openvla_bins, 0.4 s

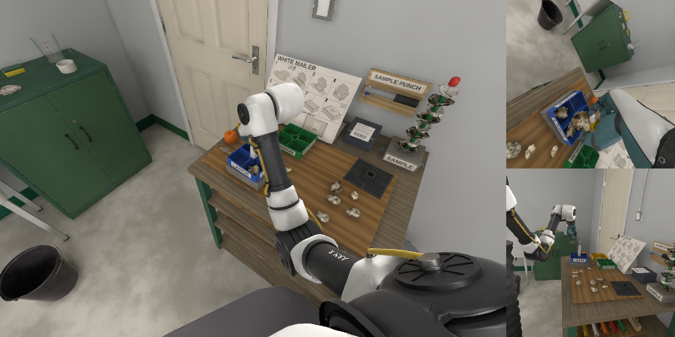R 17 -74 688, 27 38 88, -90 -21 37, 21, tips 15 21 124, 16 69 126, 7 45 62, -10 42 56, -22 42 51. Base. Head -24 49. Camera 694, 0 -65 -76

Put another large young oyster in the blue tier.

76 91 139 136 183 203 15 128 128 128 128 128 128 128 128 128 128 128 128 128 128 128 128 128 128 128 128
